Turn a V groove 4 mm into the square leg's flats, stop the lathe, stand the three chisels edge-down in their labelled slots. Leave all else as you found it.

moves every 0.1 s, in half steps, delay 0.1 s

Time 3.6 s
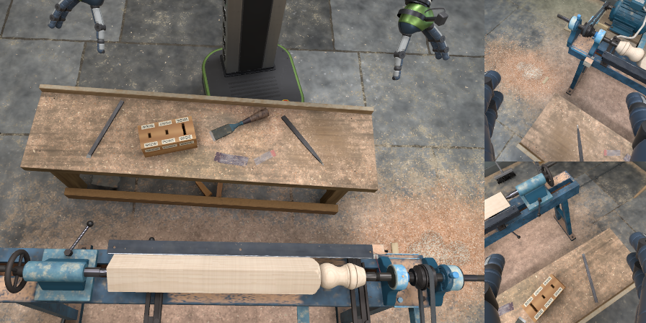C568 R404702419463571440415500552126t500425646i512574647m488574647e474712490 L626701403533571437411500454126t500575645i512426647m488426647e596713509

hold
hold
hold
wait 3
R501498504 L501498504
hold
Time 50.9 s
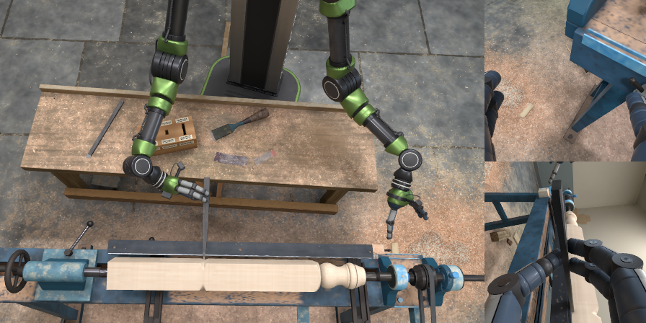C568 R486803340594500466501400500000t500492645i512509646m488509645e455764440 L660822325538564433413500450126t500575645i512426647m488426647e600777438

hold
hold
R499498493
hold
hold
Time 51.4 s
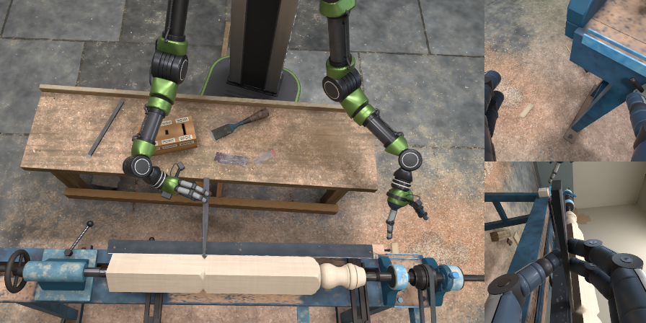C568 R486803340594500467501400500000t500492645i512509646m488509645e455764439 L660822325538564433413500450126t500575645i512426647m488426647e600777438

hold
hold
hold
R499496493
hold
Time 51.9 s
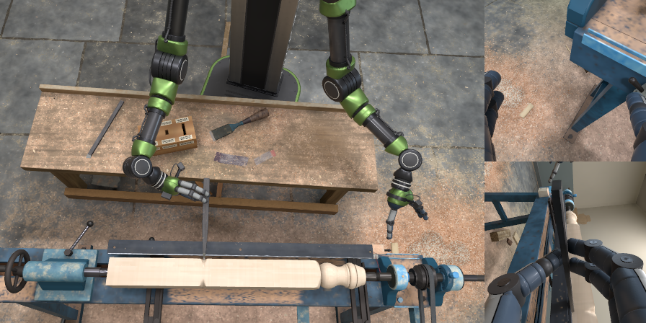C568 R486803340594500467501400500000t500492645i512509646m488509645e455764439 L660822325538564433413500450126t500575645i512426647m488426647e600777438

hold
hold
hold
hold
hold
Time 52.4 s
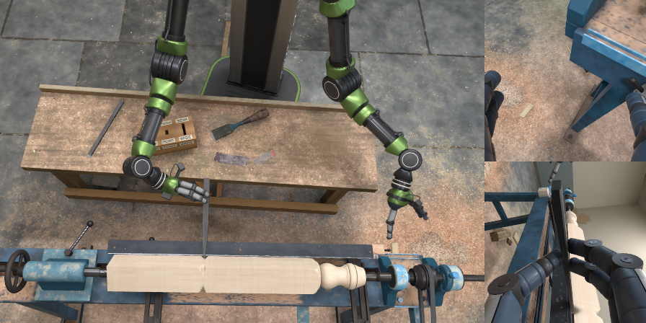C568 R486803339594500467501400500000t500492645i512509646m488509645e455764439 L660822325538564433413500450126t500575645i512426647m488426647e600777438

hold
hold
R498496494
hold
hold
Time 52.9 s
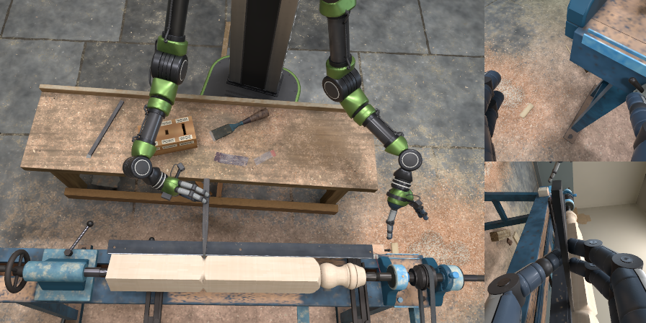C568 R486803339594500467501400500000t500492645i512509646m488509645e455763439 L660822325538564433413500450126t500575645i512426647m488426647e600777438

hold
R500498494
R500498494
hold
hold
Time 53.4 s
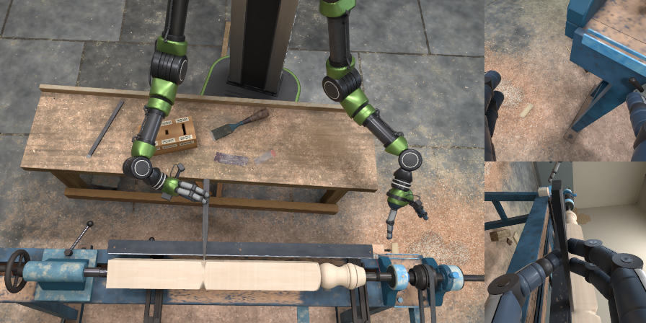C568 R486803339594500467501400500000t500492645i512509646m488509645e455763438 L660822325538564433413500450126t500575645i512426647m488426647e600777438

hold
R498496494
hold
hold
hold
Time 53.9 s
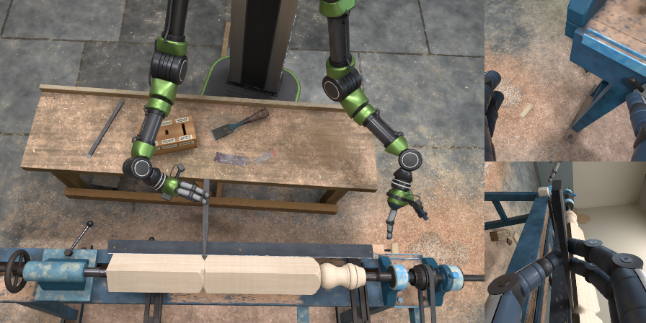C568 R486803339594500467501400500000t500492645i512509646m488509645e455763438 L660822325538564433413500450126t500575645i512426647m488426647e600777438

R499498496
hold
hold
hold
hold
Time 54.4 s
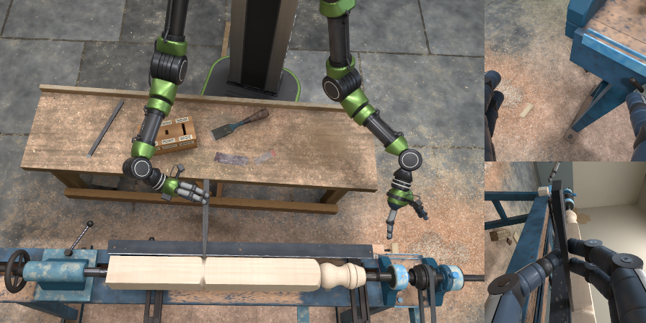C568 R486803338594500466501400500000t500492645i512509646m488509645e455763438 L660822325538564434413500450126t500575645i512426647m488426647e600777438

hold
hold
hold
hold
hold
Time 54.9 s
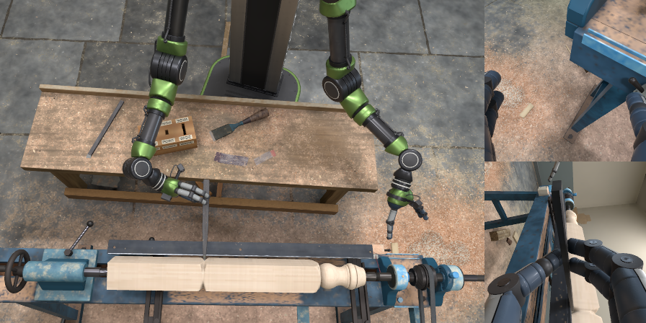C568 R486803338594500466501400500000t500492645i512509646m488509646e455763438 L660822325538564434413500450126t500575645i512426647m488426647e600777438

hold
hold
hold
hold
hold
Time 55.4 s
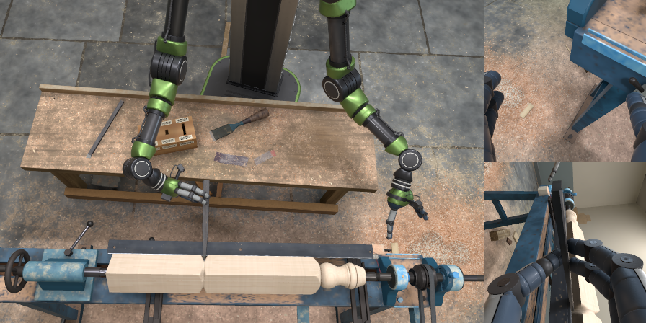C568 R486803338594500466501400500000t500492645i512509646m488509646e455763438 L660822325538564434413500450126t500575645i512426647m488426647e600777438

hold
hold
hold
hold
hold
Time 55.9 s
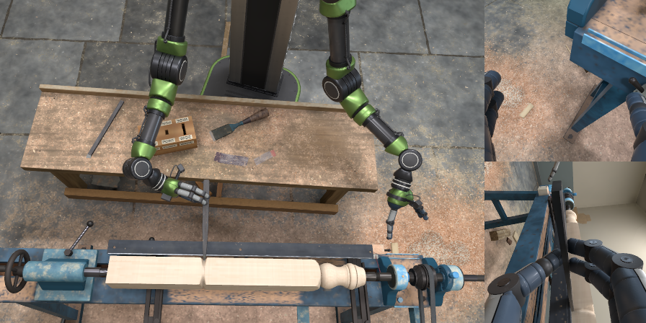C568 R486803338594500466501400500000t500492645i512509646m488509646e455763438 L660822325538564434413500450126t500575645i512426647m488426647e600777438

hold
hold
hold
hold
hold
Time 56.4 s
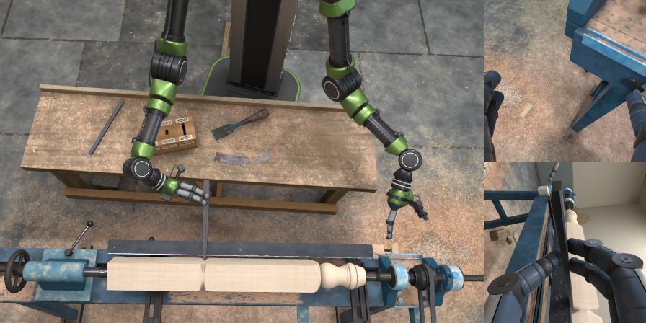C568 R486803338594500466501400500000t500492645i512509646m488509646e455763438 L660822325538564434413500450126t500575645i512426647m488426647e600777438

hold
hold
hold
hold
hold
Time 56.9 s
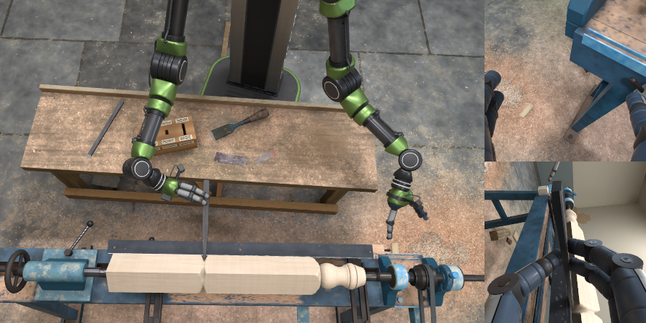C568 R486803338594500466501400500000t500492645i512509646m488509646e455763438 L660822325538564434413500450126t500575645i512426647m488426647e600777438

hold
hold
hold
hold
hold
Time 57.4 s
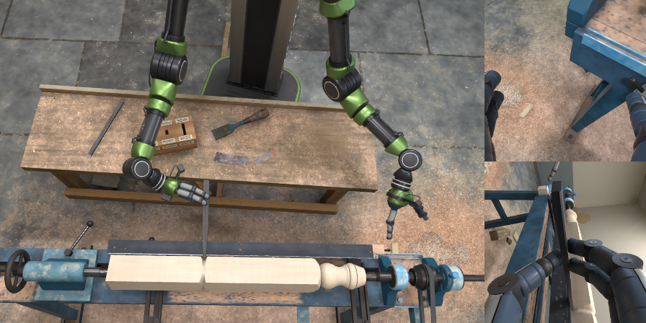C568 R486803338594500466501400500000t500492645i512509646m488509646e455763438 L660822325538564434413500450126t500575645i512426647m488426647e600777438

R500498503
R500498506
R499498514
R500498524 L499496499
R499498535 L500496482
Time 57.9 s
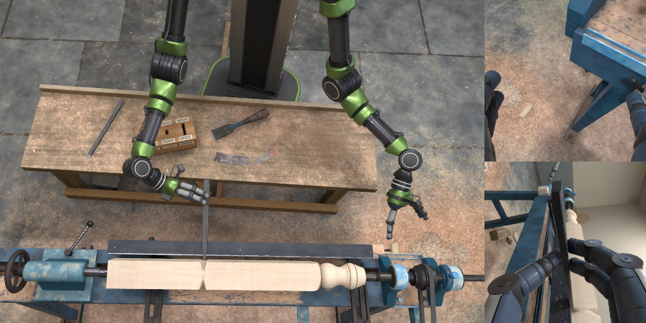C568 R486803339594501466501400500000t500492645i512509646m488509646e455764439 L660822325538564434413500450126t500575645i512426647m488426647e600777438

R499496541 L498496462
R499494547 L499496445
R500490551 L498500440
R501482555 L497506454
R500474564 L497514473
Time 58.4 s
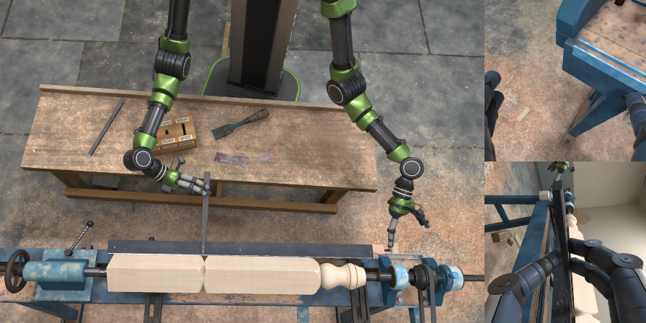C568 R486802347594501466501400500000t500492645i512509646m488508645e457771449 L660823316538564434413500450126t500575645i512426647m488426647e604773431

R498464571 L499522490
R499458578 L500526500
R499456584 L500528503
R500458585 L500526503
R502468565i500478488m500479488 L499520501500500500500
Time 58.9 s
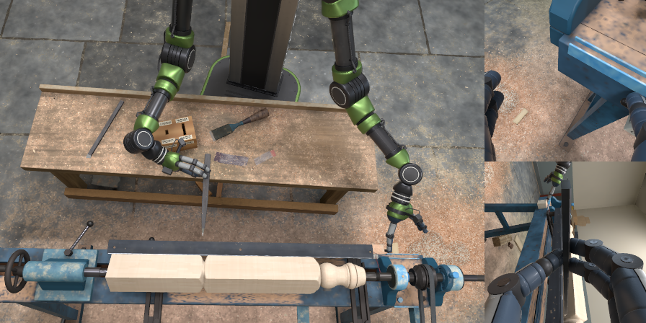C568 R486795362594501466501400500000t500492645i512510646m488508645e460778463 L660828315538564433413500451126t500575645i512426647m488426647e605772429

R500480540 L500510506
L500498524
L499492547
L499486565
L498486571
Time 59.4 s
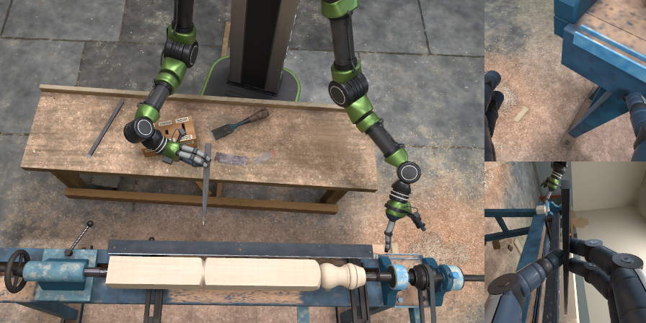C568 R486793366594501466501400500000t500492645i512509646m488508645e461780468 L660828321538564433413500451126t500575645i512426647m488426647e603774433

R500498503499500499500 L500488554
L499492533
hold
R499498501
hold
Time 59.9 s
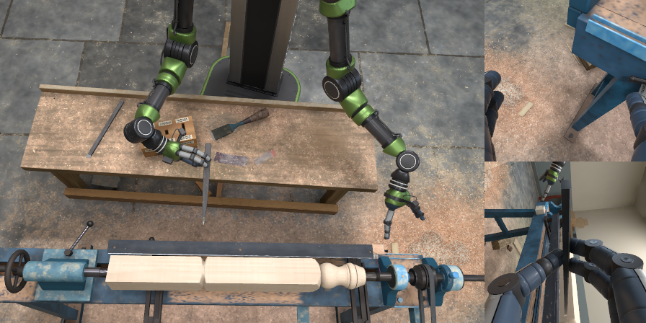C568 R486793366594500466500400500000t500492645i512509646m488508645e461780468 L660827326538564433413500451126t500575645i512426647m488426647e600777438

hold
hold
hold
R497498503
hold
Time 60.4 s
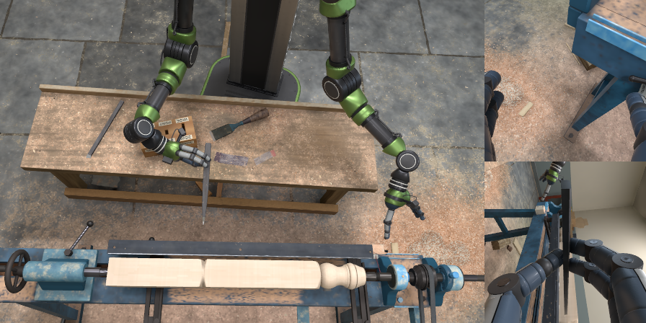C568 R486793366594500466500400500000t500492645i512509646m488508645e460780468 L660827326538564433413500450126t500575645i512426647m488426647e600777438

hold
hold
hold
hold
hold
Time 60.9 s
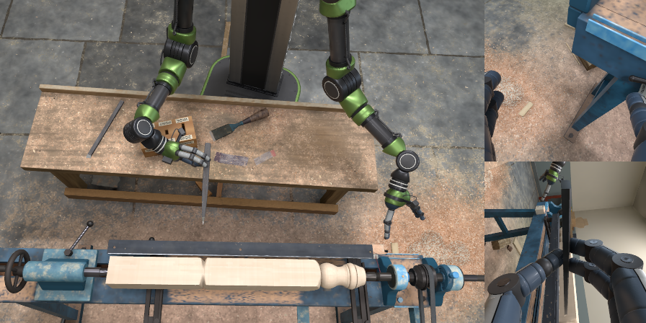C568 R485793367594500466500400500000t500492645i512509646m488508645e460780468 L660827326538564433413500450126t500575645i512426647m488426647e600777438

hold
hold
hold
hold
hold
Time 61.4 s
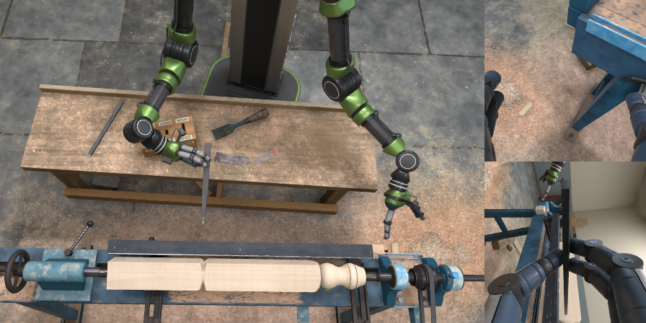C568 R485793367594500466500400500000t500492645i512509646m488508645e460780468 L660827326538564433413500450126t500575645i512426647m488426647e600777438

hold
hold
Rm500480489
hold
hold
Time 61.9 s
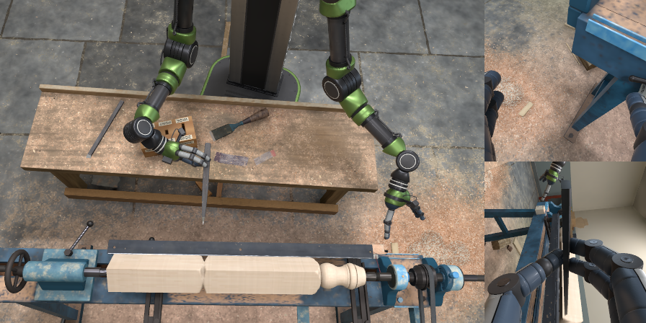C568 R485793367594500466500400500000t500492645i512509646m488508645e460780468 L660827326538564433413500450126t500575645i512426647m488426647e600777438

hold
hold
hold
hold
hold
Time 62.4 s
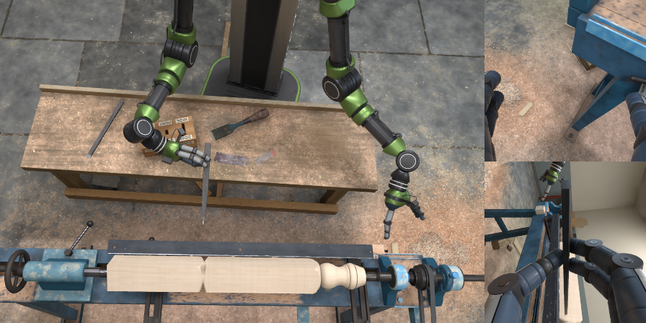C568 R485793367594500466500400500000t500492645i512509646m488508645e460780468 L660827326538564433413500450126t500575645i512426647m488426647e600777438

hold
hold
hold
hold
hold
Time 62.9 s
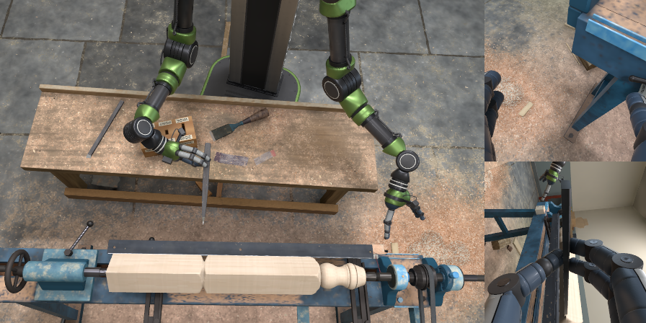C568 R485793367594500466500400500000t500492645i512509646m488508645e460780468 L660827326538564433413500450126t500575645i512426647m488426647e600777438

hold
hold
hold
hold
hold
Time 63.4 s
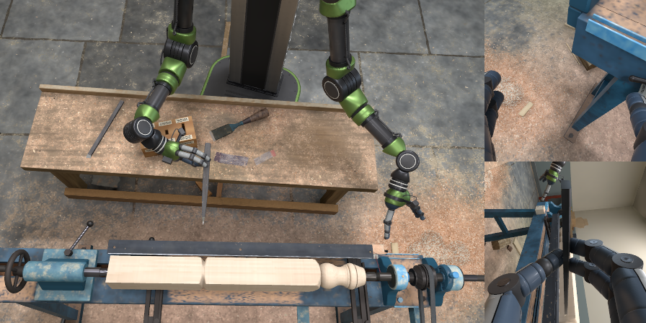C568 R485793367594500466500400500000t500492645i512509646m488508645e460780468 L660827326538564433413500450126t500575645i512426647m488426647e600777438

Ri500477487
hold
hold
hold
hold
